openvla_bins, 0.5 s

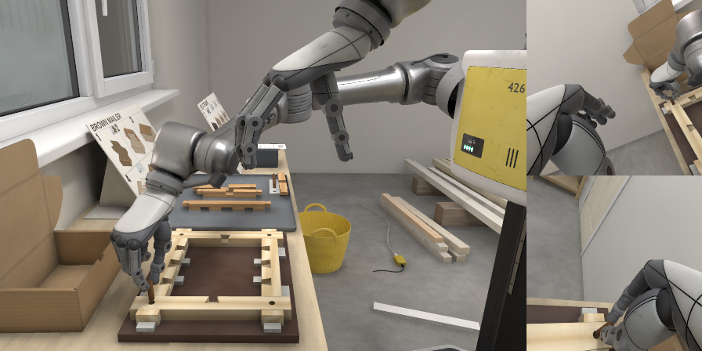R -190 174 644, -1 95 31, -53 25 -81, 0, tips 17 40 134, 17 61 135, 7 49 67, -11 47 60. L 40 -29 475, -1 95 31, 98 -6 21, 104, tips 9 10 133, 25 -112 135, 6 -113 135, -11 -113 131. Base. Camera 448, 1 -95 -31

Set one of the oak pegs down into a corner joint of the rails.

127 133 129 128 128 128 0 128 128 128 128 128 128 128 128 128 128 128 128 128 128 128 128 128 128 255 128 128 128 128 128 128 128 128 128 128 128 128 128 128 128
